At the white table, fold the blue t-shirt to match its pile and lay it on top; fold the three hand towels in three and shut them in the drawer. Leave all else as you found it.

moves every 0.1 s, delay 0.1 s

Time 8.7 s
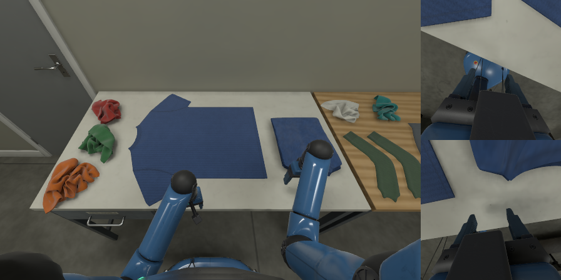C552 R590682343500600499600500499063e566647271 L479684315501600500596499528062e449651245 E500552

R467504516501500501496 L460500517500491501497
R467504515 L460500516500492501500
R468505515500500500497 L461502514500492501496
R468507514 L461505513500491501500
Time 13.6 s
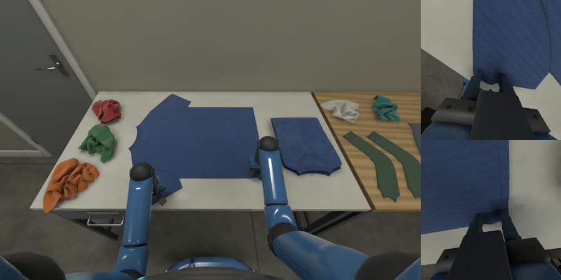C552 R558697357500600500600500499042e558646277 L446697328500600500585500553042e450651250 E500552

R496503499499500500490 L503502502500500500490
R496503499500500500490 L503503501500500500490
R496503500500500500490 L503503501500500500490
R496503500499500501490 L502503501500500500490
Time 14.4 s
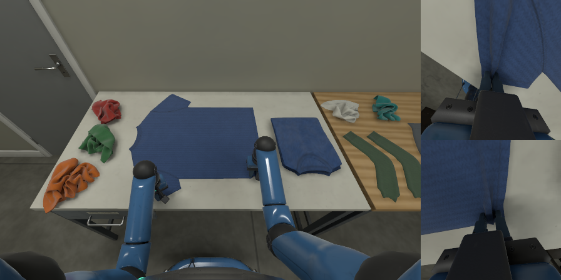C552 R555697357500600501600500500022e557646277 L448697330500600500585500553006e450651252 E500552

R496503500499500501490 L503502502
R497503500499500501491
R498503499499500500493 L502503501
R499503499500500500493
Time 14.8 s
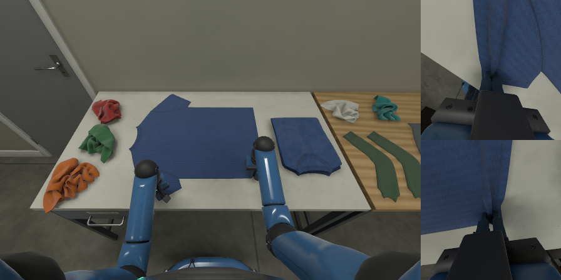C552 R554697357500600500600500499013e557646278 L449697330500600500584500553006e450651252 E500552

L500502500
L500502500
hold
hold
R499503499499500500490
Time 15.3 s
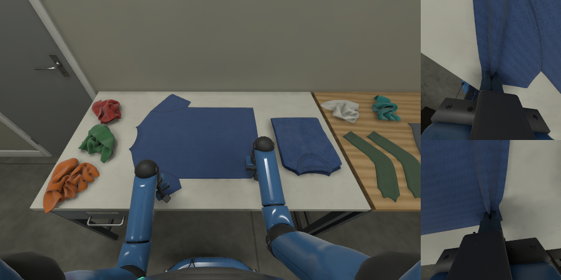C552 R554697357500600501600500499006e557646277 L449697330500600500585500553006e450651252 E500552

R499500498 L500498499
R499496496 L500495497
R500494493499499501500 L500494494
R500495490 L500495491
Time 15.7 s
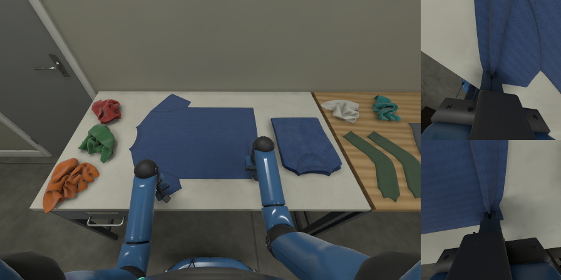C552 R554695355500600500600500499004e557646276 L449695329500600500585500553006e450651250 E500552

R500496488 L500496489
R500497488 L500498488
R500498488 L500498488
R500499486 L500499487
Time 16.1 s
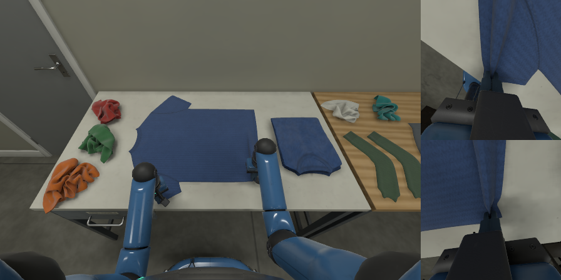C552 R554694351499600500600501500004e557648271 L449694325500600500585500553006e450651246 E500552

R499500485 L499499486501500501500
R499500485 L499499484
R500499484 L500499483
R500499482 L500500483501500501500
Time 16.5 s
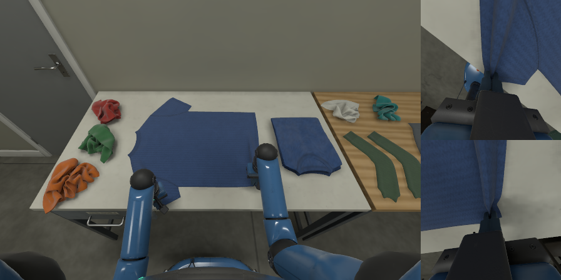C552 R553694344500600500600500500004e557649265 L449693318499600501585500553006e450651238 E500552

R500499481 L499500482
R500500481 L499499481501500501500
R500500482 L500499482
R500500483 L500500483501500500500
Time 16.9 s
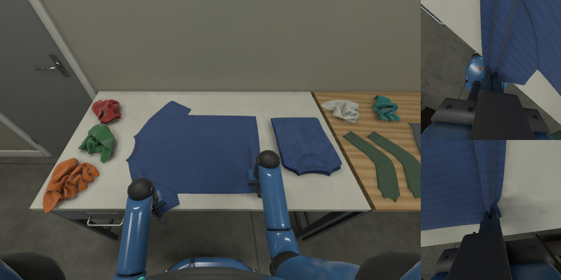C552 R553693336500600499600500500004e557650257 L449693310498600503585501553006e450649229 E500552

R500500487 L499500487501500500500
R500500491 L500500491501500501500
R500500496 L500500496
hold
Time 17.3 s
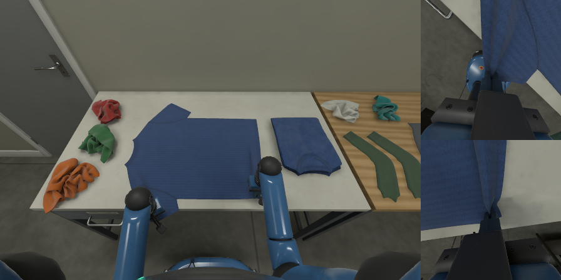C552 R553693331500600499600500500004e557651253 L449693305497600504585500553006e450648224 E500552

L500500500
hold
hold
hold
R500500491 L500500491500500499500
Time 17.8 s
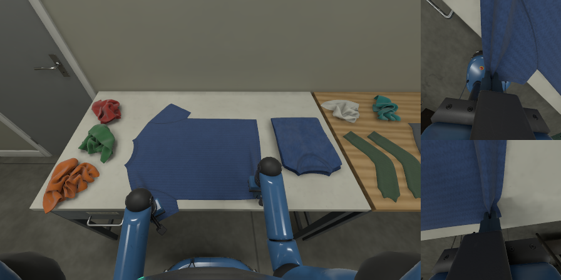C552 R553694331499600499600500500004e557651253 L449693305497600504585500553006e450648224 E500552

R500500481500501499500 L500500481
R499499473 L500499473500500499500
R499498470 L500497470501500499500
R500498475 L500496475501499498500
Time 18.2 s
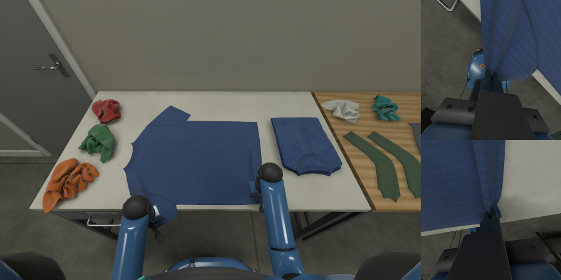C552 R553693322500600499600500499004e558651242 L449693296498600504585499553006e450645213 E500552

R500498483500500500500 L500496484
R500497494501500500500 L500492496501501499500
R500495502503500500500 L500487505502503499500
R500493507504500500500 L500481512503504500500
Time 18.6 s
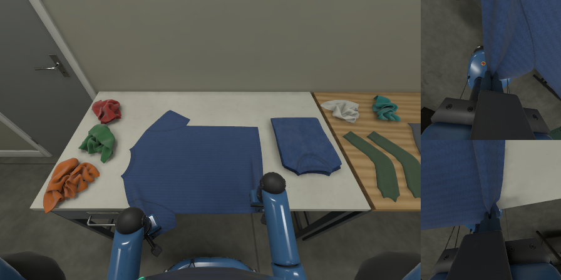C552 R553692317500600501600500499004e558651238 L449690291501600506585496553006e451643209 E500552

R500490509505500500500 L500476517505505501500
R500490509505500500500 L500475519505505501500
R500491509504500500500 L500477518505506501500
R500491510503500500500 L500480520505506501500
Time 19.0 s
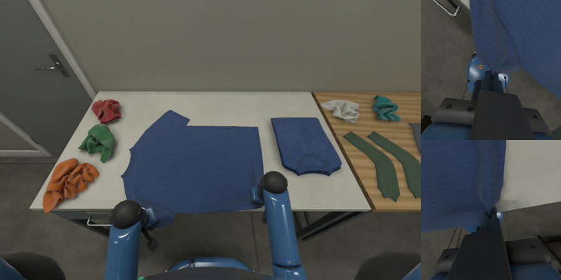C552 R553688320500600508600500499004e558651239 L449680299500599513589494546006e451646215 E500552

R501491510503500500500 L500482521505507502500
R501492510 L500483522505508502500
R500492511502500500500 L501483523505508501500
R500492511502500500500 L501485524505508501500
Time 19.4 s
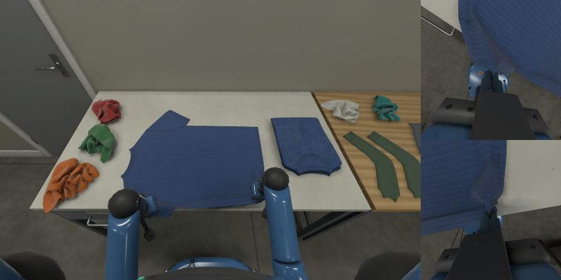C552 R553684325500599512600500499004e558651242 L449672308500598521593493535006e450648225 E500552

R500493510 L500487524505508502500
R500495511 L500489524504508502500
R500496511 L501491525504507502500
R500496511 L501492525504507502500
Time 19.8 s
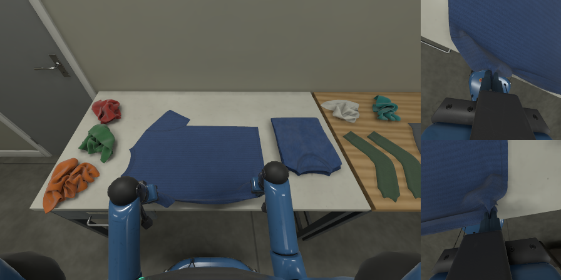C552 R553682329500599513600500499004e558651248 L449666319500596527597493523006e450650235 E500552

R500496511 L500493526503508502500
R500496511499500500500 L500493526503508502500
R501497511 L500494526503507503500
R501498512499500500500 L500495526502507503500
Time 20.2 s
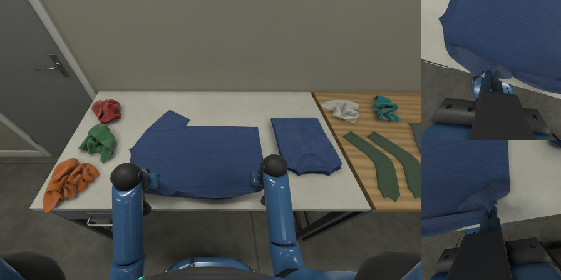C552 R553680334500599512600500499004e557651254 L449663330501595532599496511006e450651246 E500552

R500498512 L501496527502507502500
R500498512499500500500 L501497526501508502500
R500499511498500500500 L500498526501508503500
R500500511 L500500525500507503500
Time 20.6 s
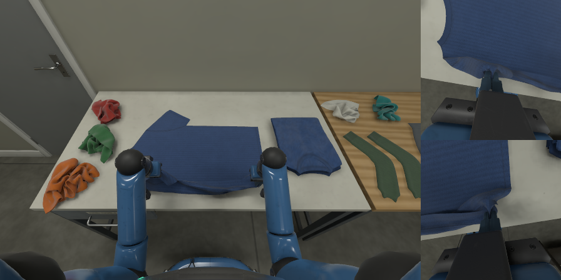C552 R554679340500599510600500499004e557650260 L449662342501594533600499500006e450650257 E500552

R500501511499500500500 L501502525498507502500
R500501511498500500500 L501503525497508502500
R501501512498500500500 L500504525496508503500
R501502512498500500500 L500505524495507503500
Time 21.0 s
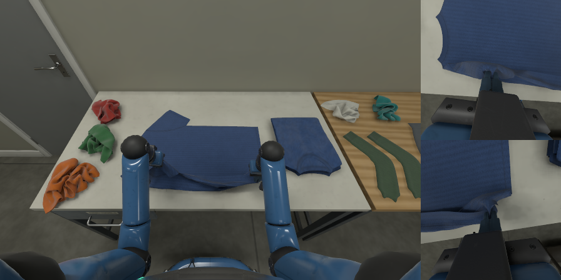C552 R553680345500600508600500499004e557649266 L449663353501595530599503488006e450648269 E500552

R500503511498500500500 L500506524494507502500
R500503510498500500500 L500506523494508502500
R500503511498500500500 L500506523494508502500
R500504511497500500500 L501508523494508502500
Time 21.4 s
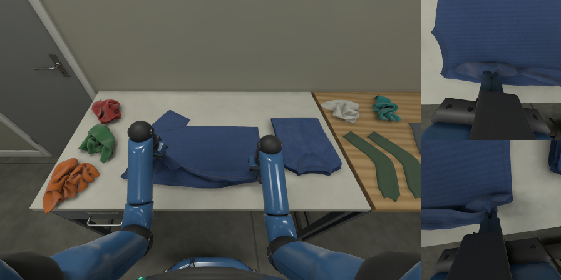C552 R554681349501600504600500499004e557647272 L449666364500598521597505476006e450644282 E500552

R500504511 L501509523493508501500
R500505511498500500500 L501511523492508501500
R500506511497500500500 L500513522492508501500
R500507509497500500500 L500515519492508501500
